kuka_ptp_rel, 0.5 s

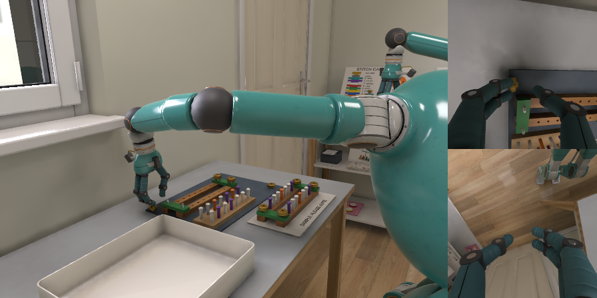R joints 131 113 -73 127 120 -104 -43, 347 -348 245, 0 0 -100, 0 100 0, 30, tips 0 -24 145, 12 23 147, -12 23 147. L joints 99 91 -83 67 -65 75 -76, 549 523 45, 5 -16 -99, 31 -94 16, 32, tips 0 26 145, 12 -23 146, -12 -23 146. Torso joints 357. Base. Camera -333 922 445, 78 -57 -27, -60 -80 -2

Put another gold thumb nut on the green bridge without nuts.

R: PTP_REL {A1 -0.02, A2 -0.10, A3 -0.02, A4 -0.06, A5 -0.03, A6 0.01, A7 0.03}
L: PTP_REL {A1 0.30, A2 -1.20, A3 0.31, A4 2.27, A5 -1.19, A6 -0.91, A7 3.51}
L: GRIP(32.7)
L: SET_index({index_x 0.0, index_y -1.1, index_z 0.3})
L: SET_middle({middle_x 0.0, middle_y -2.0, middle_z 0.6})
